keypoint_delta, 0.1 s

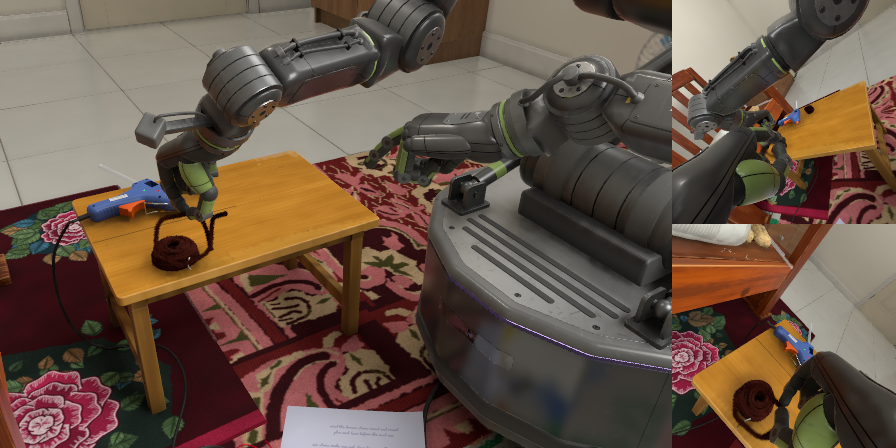R -180 404 669, -1 100 0, -72 -1 69, 0, tips 18 34 107, 19 50 108, 7 45 63, -10 43 56, -22 42 51. L 95 339 623, -31 94 14, 84 35 -43, 0, tips 33 -78 95, 28 -110 121, 5 -40 64, -10 -37 59, -22 -37 55. Camera 711, 1 52 85, 100 -2 0

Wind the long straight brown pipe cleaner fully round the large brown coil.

R492504510501500499501500499t500508495i502492496m500500500r500500500l500500500 Lt499501500i500500500m500500500r500500500l500500500
